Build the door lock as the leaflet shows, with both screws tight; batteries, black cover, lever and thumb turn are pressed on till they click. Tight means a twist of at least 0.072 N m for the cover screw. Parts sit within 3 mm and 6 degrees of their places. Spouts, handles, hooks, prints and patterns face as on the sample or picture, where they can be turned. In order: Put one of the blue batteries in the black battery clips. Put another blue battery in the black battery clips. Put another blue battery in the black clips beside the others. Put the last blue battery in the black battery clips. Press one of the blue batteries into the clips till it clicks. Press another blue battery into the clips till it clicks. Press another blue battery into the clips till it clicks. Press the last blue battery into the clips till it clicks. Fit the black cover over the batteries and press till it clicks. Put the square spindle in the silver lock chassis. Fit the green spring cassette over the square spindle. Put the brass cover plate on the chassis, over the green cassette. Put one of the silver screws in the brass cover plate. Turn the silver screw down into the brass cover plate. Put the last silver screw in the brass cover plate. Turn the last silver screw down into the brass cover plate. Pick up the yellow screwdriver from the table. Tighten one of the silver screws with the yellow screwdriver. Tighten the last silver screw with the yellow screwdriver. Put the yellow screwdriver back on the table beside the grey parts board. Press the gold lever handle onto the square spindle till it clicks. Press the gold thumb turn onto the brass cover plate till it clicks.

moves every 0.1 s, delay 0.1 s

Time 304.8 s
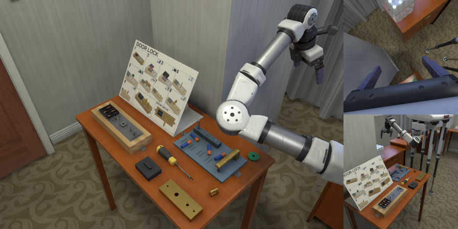C540 R615633463538591513531500405110e540629402

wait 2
B500502499
B499505497
B499508495
B498511494
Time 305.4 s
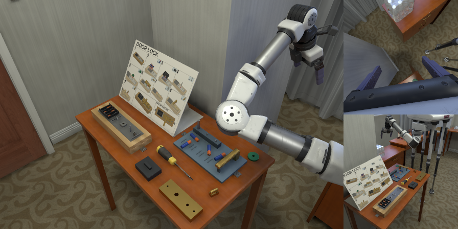C540 R615633462538591512530500405110e540629402

B498513493
B498516491
B498518490
B497520489
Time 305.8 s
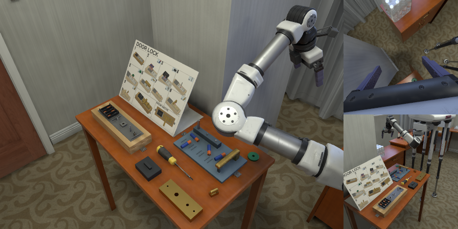C540 R613633459539592512528500404110e537629401

B496522487
B496525486
B496527485
B496529484
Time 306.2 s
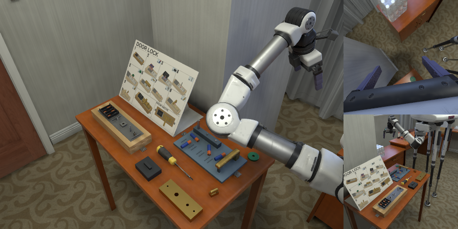C540 R611633454539592510524500403110e533629399

B496531482
B496532481
B496534480
B495536480
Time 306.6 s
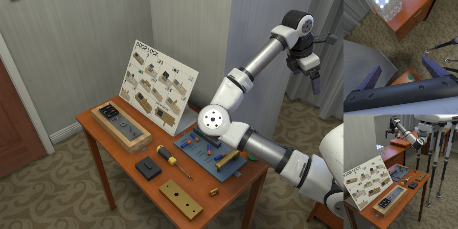C540 R608633448540591508519500402110e527629397

B495538479
B495539478
B494541477
B494542476
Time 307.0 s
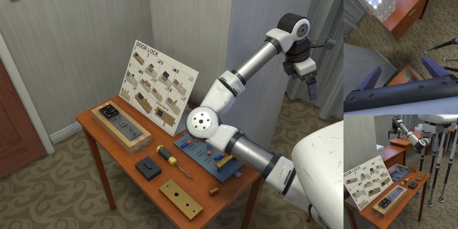C540 R604633441540591505512500401110e520629395

B494543475
B495543475
B494544475
B494545475
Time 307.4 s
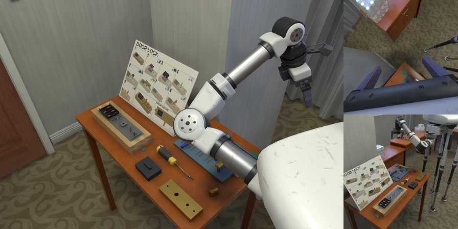C540 R598633433540592502505500400110e511629393

B494546474
B494546474
B494546474
B494546474
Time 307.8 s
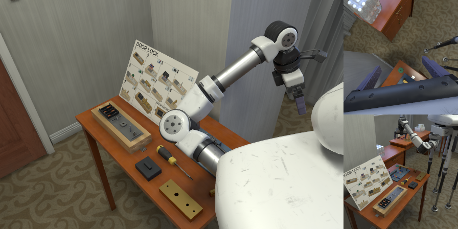C540 R592633424540591499497500400110e502629392

B494546474
B494546474
B494545474
B494545474
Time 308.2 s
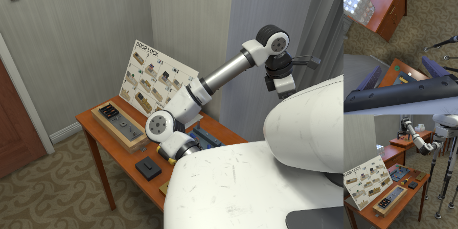C540 R585633417540591496489500401110e493629392

B494544475
B495543476
B495542476
B494542476
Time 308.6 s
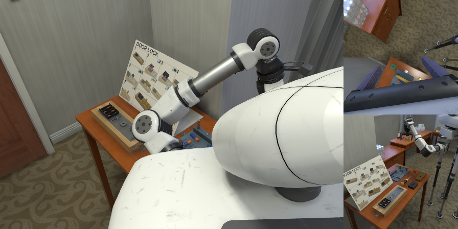C540 R577633410540591493482500402110e484629392

B494540477
B495539478
B495537479
B495536480
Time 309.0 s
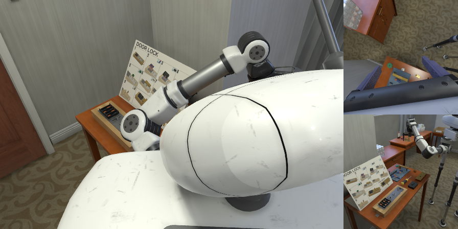C540 R570633404539591490475500403110e475629393

B495534481
B496532481
B496530482
B496529484
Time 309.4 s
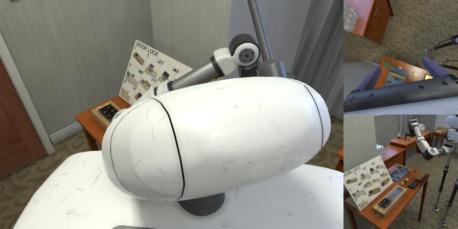C540 R564633400539591488469500405110e469629394

B496527485
B497524486
B497522488
B497519489
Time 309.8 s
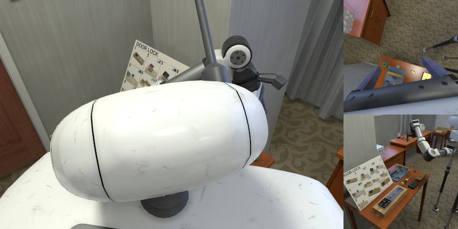C540 R559633397538591486465500406110e463629396

B497517490
B498515492
B498512493
B499510494
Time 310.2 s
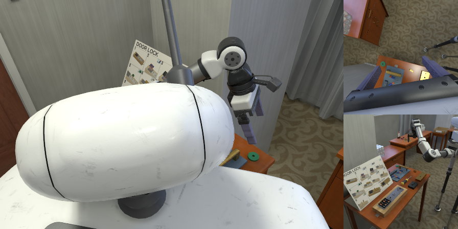C540 R556633395538591485462500407110e460629396

B499507496
B499505498
hold
hold
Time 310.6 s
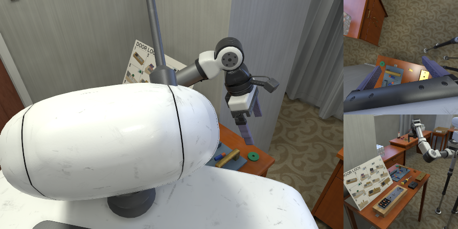C540 R555633395537591485461500408110e458629397

hold
hold
B500502499
B500505498
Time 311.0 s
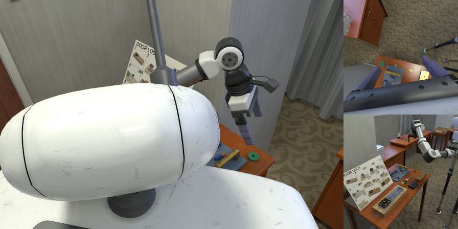C540 R555633395537591485461500408110e458629397

B500509497
B501513495
B501517494
B501521492
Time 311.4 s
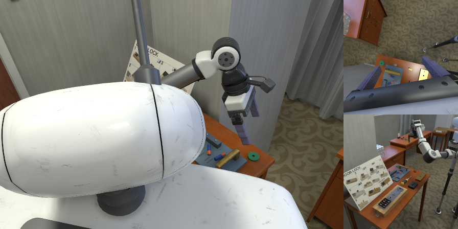C540 R552633395537592484460500408110e456629398

B501524491
B501527489
B501530488
B502533487
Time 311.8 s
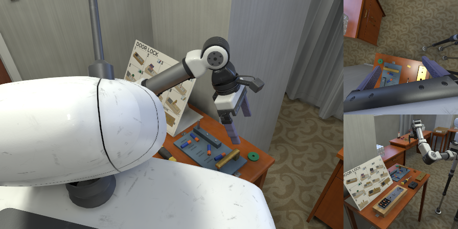C540 R546633395537592483458500409110e450629401

B502536487
B502538486
B502540485
B502541484
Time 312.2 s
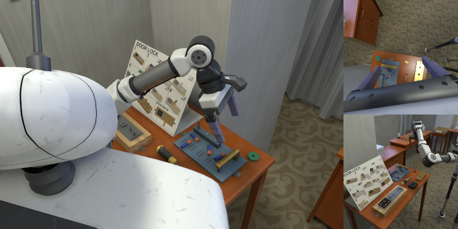C540 R536633396536591482454500411110e441629406

B502542483
B502543483
B502544483
B502544483
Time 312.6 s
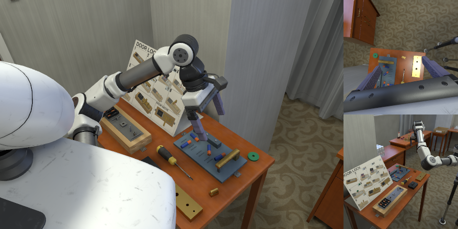C540 R525633398535592480449500414110e431629413

B502544483
B502544483
B503543484
B503541484
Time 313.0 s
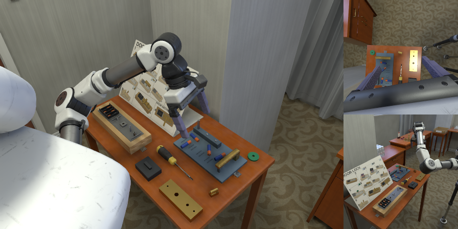C540 R514633401534591478445500416110e420629420

B502539485
B501538486
B501535486
B502533487
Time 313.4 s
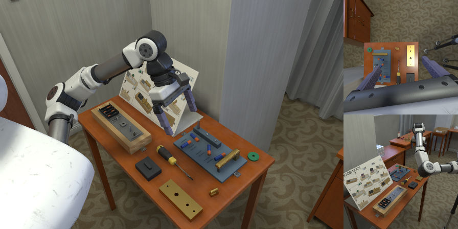C540 R504633403533591477441500419110e411629427

B502530489
B501527490
B501523491
B501520492
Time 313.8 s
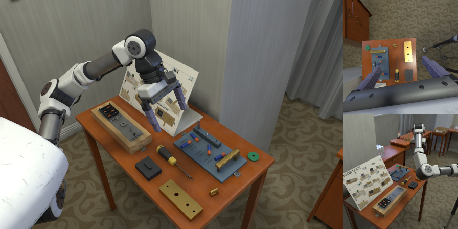C540 R496633406532591475439500421110e404629433

B501516494
B500512495
B500508497
B500504498
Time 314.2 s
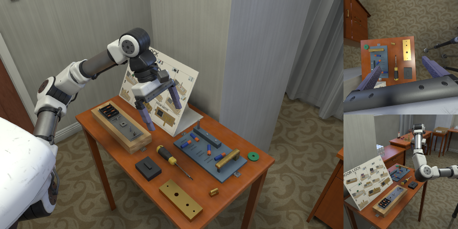C540 R493633407532591475437500422110e401629436

hold
hold
hold
hold
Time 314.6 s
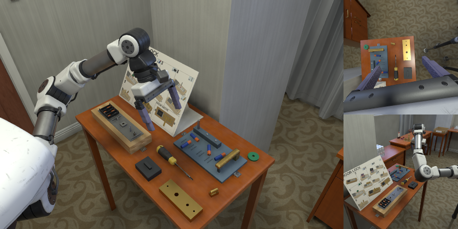C540 R493633407532591475437500422110e401629436

hold
R503509507500494502460
R506519515500487504460
R509531524501479505460
R512541531501473506460
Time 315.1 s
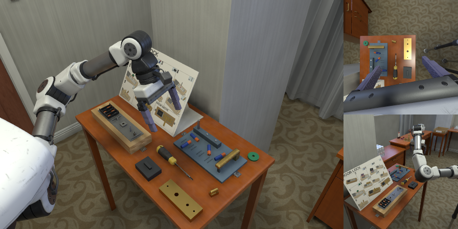C540 R494637410531592478445498417104e400630436

R514548535501469506460
R514551537501467505460
R514552537502466504463e500511501
R514553537502466502500e504513501
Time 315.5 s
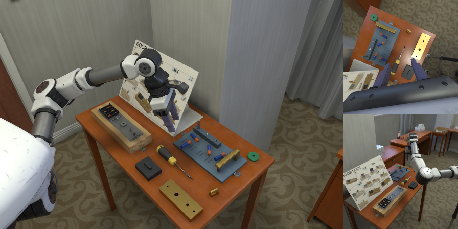C540 R499657425529595492486496401047e397632436

R514553537502467501500e505515502
R514553536502467500500e507517501
R513551533503469499500e509517502
R512548530503473498500
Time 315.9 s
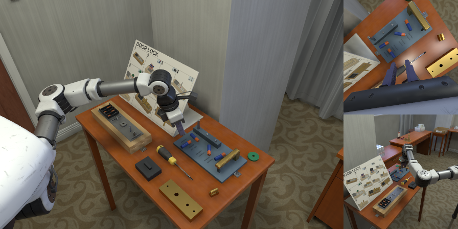C540 R504680441526596508535498406024e400638437

R510535523502479497500
R506525516502486498500
R503513508501493499500
hold
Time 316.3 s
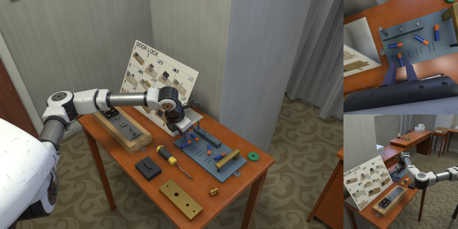C540 R508696451524595519563500422024e403645437

hold
hold
hold
R502507501
R503514502
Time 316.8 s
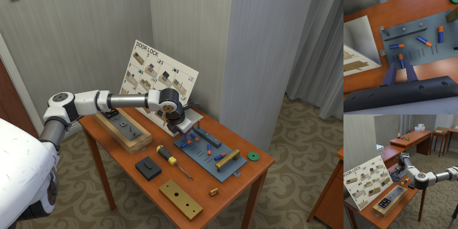C540 R508698451524595520565500424024e403646437

R503519502
R502520502500499500500
R501516501
R500511500
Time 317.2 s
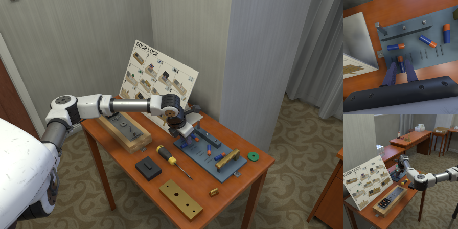C540 R509705452524595520565500424024e404649437

R500506500
R500502500
hold
hold
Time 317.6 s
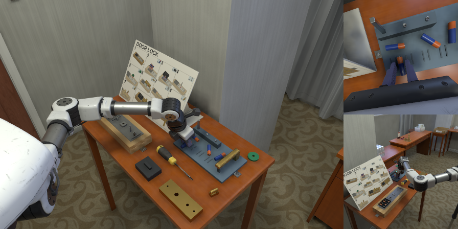C540 R509708452524595520565500424024e405651437

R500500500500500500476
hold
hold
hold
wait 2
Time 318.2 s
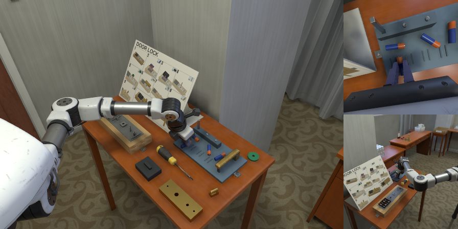C540 R509708452524595520565500424013e404651437

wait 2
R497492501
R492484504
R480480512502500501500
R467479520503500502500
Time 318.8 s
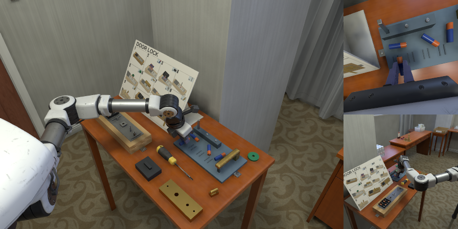C540 R507704454524595520565500424013e403649437

R458479525503500503500
R453482528502499503500
R450485529503499503500
R450486530503500503500e461493490
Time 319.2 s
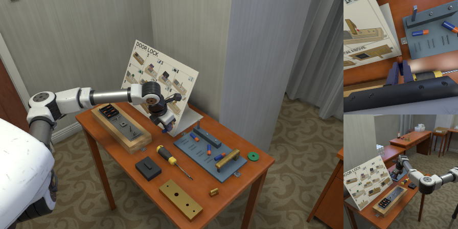C540 R488695464520595524565506425013e389643435

R450488530503500503500e463495488
R449491530503499503500
R449492530504499503500
R449493531504500503500
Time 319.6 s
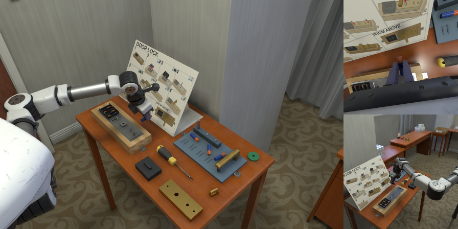C540 R465690476516594529565512425013e372640429

R449495531504500503500
R448497531503499503500
R448500531503499503500
R449503531504500503500
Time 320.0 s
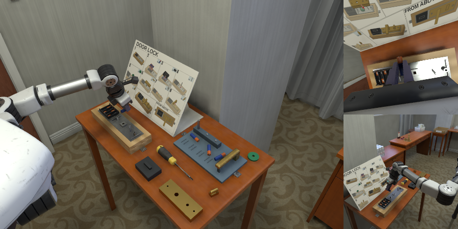C540 R442688489511593534565519426013e360638422

R453506528504500503500
R459508525503499503500
R469507519
R478506513502500501500
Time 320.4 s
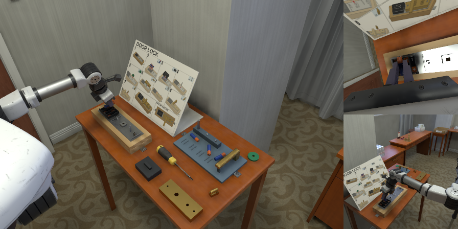C540 R422691500507592538565525428013e352639416

R489504507
R496501502
hold
hold
hold
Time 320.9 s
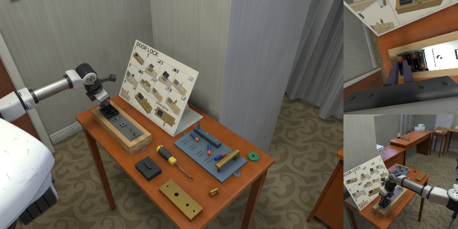C540 R417692502507592539564526428013e350640414

hold
R500505501
R500509501
R500510501
R501508500
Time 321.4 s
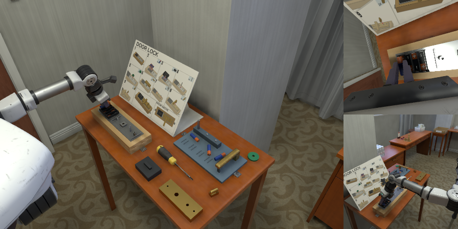C540 R417695503507592539564526428013e350641415

R501505500
hold
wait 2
R499499500500500500510
R499499500500500500506
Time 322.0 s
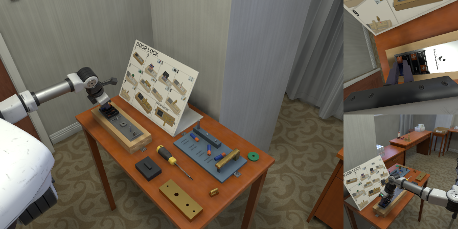C540 R418697503507592539564526428013e350642415

R500500500
hold
hold
hold
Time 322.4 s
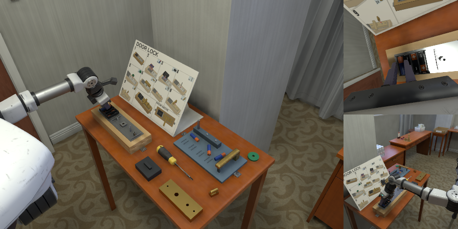C540 R418697503507592539564526428019e350642415

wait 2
R505494497500499500500
R512488493499497499500
R527487485499495498500e509496508
R540489477498492498500e517497513
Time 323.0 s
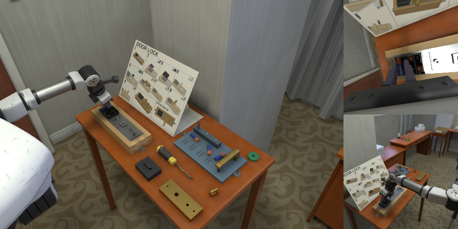C540 R421693501506592539567525430019e351641415

R550492471498490497500
R554494469498489496500
R555496468498489496500
R555497469498489497500
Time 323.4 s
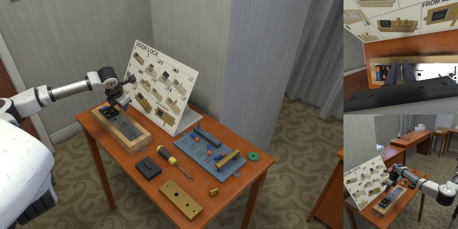C540 R444690489505593537578520440019e359639422

R555499469498489497500
R555500469498489496500
R555501469498489496500
R555501469498489497500
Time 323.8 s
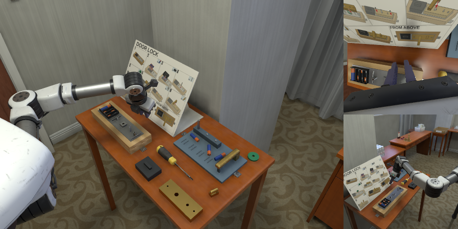C540 R468689476504593536587514454019e376638431

R555502469498489497500e550505512
R555503469498489496500e553508509
R555505469498489496500
R555506468498489497500
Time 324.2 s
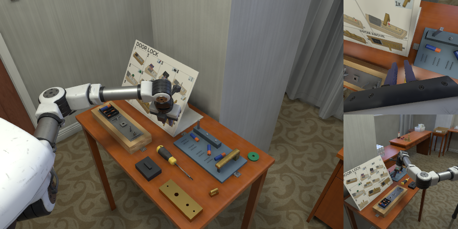C540 R493690463503594534595508469019e398640437

R555507469499490497500
R554508470499490497500
R551510471499490497500
R547510474499491497500
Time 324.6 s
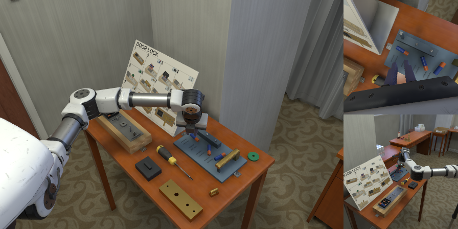C540 R517694450501595532599504484019e423642437

R536509480499493497500
R524507486499495498500
R512503493
R504501498500499499500
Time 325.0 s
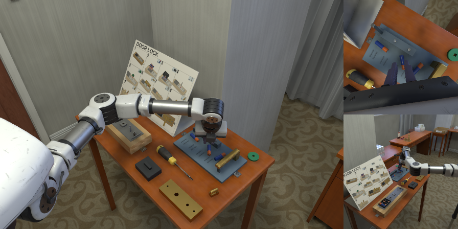C540 R531698443501595531600501494019e439644433

hold
hold
R500507501500501500505
R500514501
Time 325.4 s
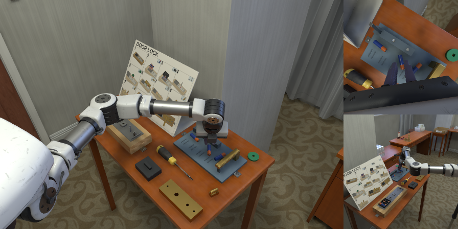C540 R532698443501595531600500494019e440645433

R499519502500500500500
R499520502
R500517500
R500511500
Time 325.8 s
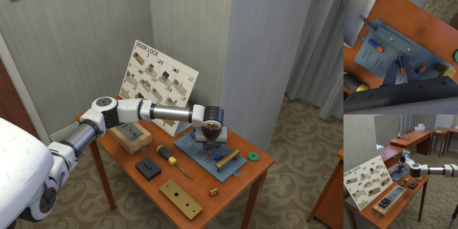C540 R531706443501595531600501494024e440648432

R500505500
hold
hold
R500500500500500500476
hold
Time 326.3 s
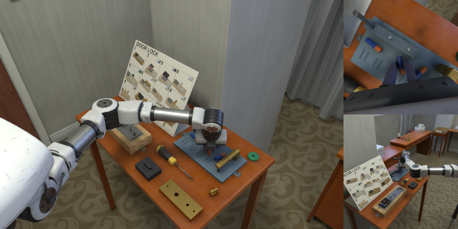C540 R531708443501595531600500494024e440649432

hold
hold
hold
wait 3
R496492502
